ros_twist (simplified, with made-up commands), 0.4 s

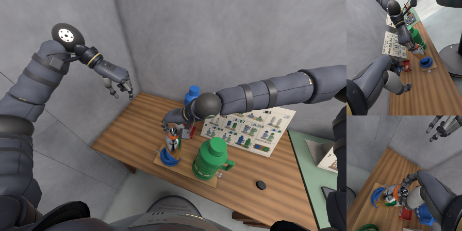R 400 27 1060, 0 0 -100, 46 89 0, 35, tips 12 23 124, 24 71 125, 6 74 126, -10 42 56, -22 42 51. L 479 235 1177, 0 0 -100, 3 100 0, 26, tips 15 -18 124, 15 -76 125, 7 -43 74, -10 -41 66, -21 -39 60. Base. Camera 128 6 1480, 65 5 -76, 7 -100 0

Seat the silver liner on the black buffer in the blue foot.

right_twist: {linear: {x: 0.006, y: 0.019, z: 0.018}, angular: {x: 0.00, y: 0.00, z: 0.00}}
right_gripper: {position: 0.020}
right_thumb: {thumb_x: 0.000, thumb_y: 0.000, thumb_z: 0.000}
right_index: {index_x: 0.000, index_y: 0.000, index_z: 0.000}
right_middle: {middle_x: 0.000, middle_y: 0.000, middle_z: 0.000}
right_ring: {ring_x: 0.000, ring_y: 0.000, ring_z: 0.000}
right_little: {little_x: 0.000, little_y: 0.000, little_z: 0.000}
left_twist: {linear: {x: 0.000, y: 0.000, z: 0.000}, angular: {x: 0.00, y: 0.00, z: 0.00}}
left_gripper: {position: 0.026}
left_thumb: {thumb_x: 0.000, thumb_y: 0.000, thumb_z: 0.000}
left_index: {index_x: 0.000, index_y: 0.000, index_z: 0.000}
left_middle: {middle_x: 0.000, middle_y: 0.000, middle_z: 0.000}
left_ring: {ring_x: 0.000, ring_y: 0.000, ring_z: 0.000}
left_little: {little_x: 0.000, little_y: 0.000, little_z: 0.000}
cmd_vel: {linear: {x: 0.000, y: 0.000}, angular: {z: 0.000}}
